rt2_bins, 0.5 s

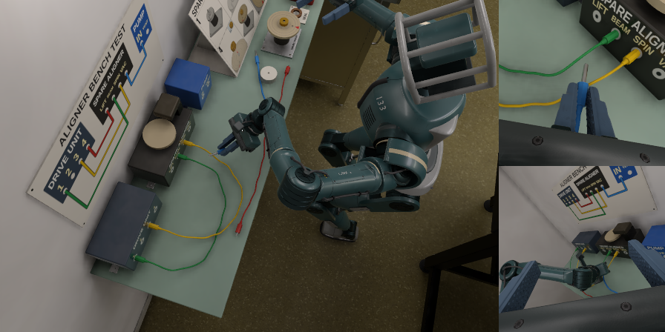R 371 -64 399, 62 77 -13, 68 -62 -39, 110. L 525 257 79, 56 49 -67, 64 -77 -2, 13. Base. Camera 312 725 1229, 10 -36 -93, -95 -30 2

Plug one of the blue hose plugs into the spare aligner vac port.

0 128 128 128 128 128 128 0 152 109 131 127 130 52 255 128 128 128
